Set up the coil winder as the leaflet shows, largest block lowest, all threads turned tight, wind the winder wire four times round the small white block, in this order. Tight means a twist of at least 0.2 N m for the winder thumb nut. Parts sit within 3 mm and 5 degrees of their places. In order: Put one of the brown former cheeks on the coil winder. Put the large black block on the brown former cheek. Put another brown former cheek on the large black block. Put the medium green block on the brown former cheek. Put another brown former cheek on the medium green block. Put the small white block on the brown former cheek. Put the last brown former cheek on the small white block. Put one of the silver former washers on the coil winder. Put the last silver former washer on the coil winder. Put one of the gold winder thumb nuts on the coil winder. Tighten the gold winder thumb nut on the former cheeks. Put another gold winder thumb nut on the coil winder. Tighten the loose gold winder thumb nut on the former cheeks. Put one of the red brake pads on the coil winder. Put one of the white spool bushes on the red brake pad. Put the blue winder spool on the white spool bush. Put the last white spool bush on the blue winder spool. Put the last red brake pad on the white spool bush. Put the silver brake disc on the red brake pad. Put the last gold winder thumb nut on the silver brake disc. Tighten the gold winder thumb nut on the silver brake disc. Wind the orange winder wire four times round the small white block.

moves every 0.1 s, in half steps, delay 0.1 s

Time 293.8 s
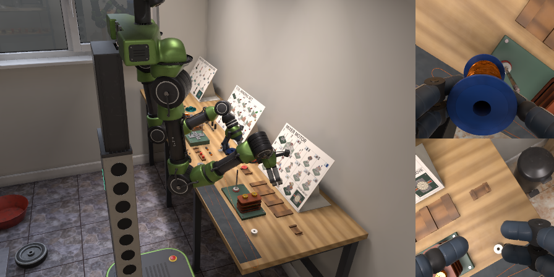C528 R575698540542591502493505400028t500477629i512522631m488522630e481697531 L537716623500600500575500434036t500526645i512473646m488473647e445697636

L535486430500534500500
L521514455500524500500
L512528476
L503524489
L500514496500502500500
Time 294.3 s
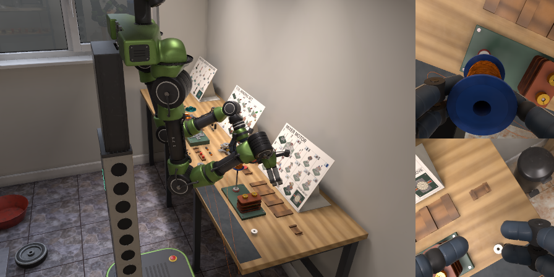C528 R575698540542591502493505400028t500477629i512522631m488522630e481697531 L543715612500600500561500421036t500526645i512473646m488473647e456695634

hold
hold
hold
hold
hold
